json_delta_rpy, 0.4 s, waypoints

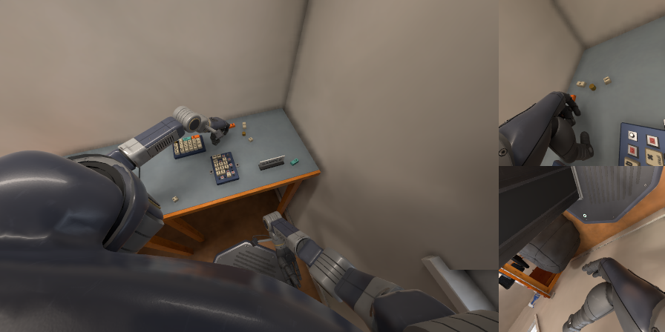R 108 -148 656, -73 -62 27, -19 -19 -96, 96, tips 15 -12 123, 21 106 124, 4 106 125, -13 107 122, -28 104 102. L 531 315 835, 3 -1 -100, -98 22 -3, 20, tips 17 -23 106, 17 -71 108, 6 -43 74, -10 -40 66, -21 -39 60. Base. Camera 97 25 1437, 49 18 -86, 34 -94 0

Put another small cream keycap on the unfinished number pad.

{"right": {"position": {"x": 0.0, "y": -0.2, "z": -0.2}}, "left": {"position": {"x": 58.5, "y": 36.5, "z": -19.6}, "rotation": {"roll": -0.5, "pitch": -1.9, "yaw": -20.1}, "grip": 0.21, "thumb": {"thumb_x": 0.1, "thumb_y": 0.2, "thumb_z": 0.4}, "index": {"index_x": -0.5, "index_y": -0.1, "index_z": -0.2}, "middle": {"middle_x": 0.0, "middle_y": 0.0, "middle_z": 0.1}, "ring": {"ring_x": 0.0, "ring_y": 0.0, "ring_z": 0.2}, "little": {"little_x": 0.2, "little_y": 0.0, "little_z": 0.0}}, "base": {"forward": 0.1, "left": 0.0, "turn_left": 0.0}}
